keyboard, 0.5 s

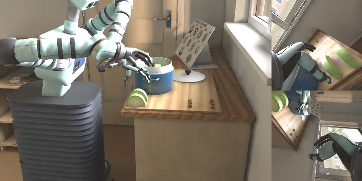R 31 325 1044, 76 64 -12, 36 -26 89, 31, tips 13 18 105, 18 61 105, 3 62 106. L -8 488 1307, 16 99 0, -98 16 15, 81, tips 13 18 99, 18 -94 101, 4 -95 102. Base. Camera 589, -1 37 93, 100 3 0

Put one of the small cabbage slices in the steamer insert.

L> a1 f5 s1 k1 thumb 0 4 -1 index 0 -5 -1 middle 0 -2 -1
